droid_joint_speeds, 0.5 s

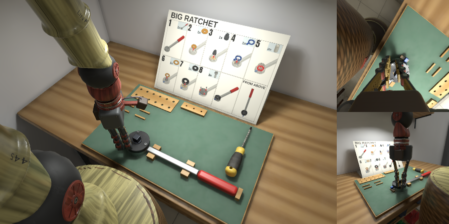R joints -20 -9 41 131 0 17 -102, 292 97 66, 0 0 -100, 84 54 0, 14. Torso joints 258. Camera 18 -243 654, 56 35 -75, 47 -88 -6

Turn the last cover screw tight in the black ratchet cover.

[0.03, 0.00, -0.01, 0.02, 0.02, -0.01, -1.77, 1.00, 0.000]
